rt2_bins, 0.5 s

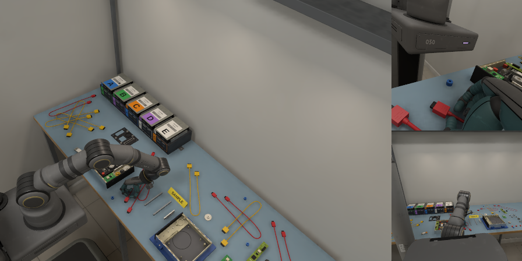R 365 -105 -2, -45 -19 -87, -45 89 4, 5, tips 15 26 91, 15 50 92, 5 36 62. Base. Camera -22 -753 1203, 54 45 -72, 71 -69 10

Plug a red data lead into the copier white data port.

0 128 128 128 128 128 128 251 128 125 128 129 122 127 128 128 128 128 128 128
